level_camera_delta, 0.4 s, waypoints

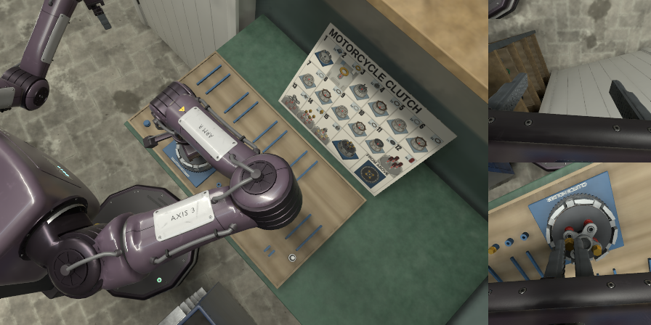R -130 925 287, 0 100 0, -44 0 90, 11. L -428 929 730, 0 100 0, -39 0 92, 110. Base. Camera 1056, 1 97 26, 100 -1 0

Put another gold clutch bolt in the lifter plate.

R500515500500493500489 L500500500500500500500 B500500500
